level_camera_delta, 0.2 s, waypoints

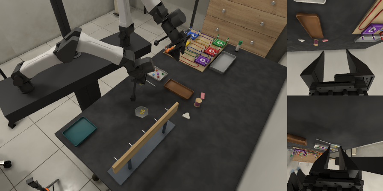R 2 747 725, 24 74 62, -95 6 30, 29. L 212 636 828, 62 70 -35, 49 0 87, 69. Camera 1547, 2 76 65, 100 -2 0

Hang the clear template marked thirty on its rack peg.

R491477437482503475490 L500500501
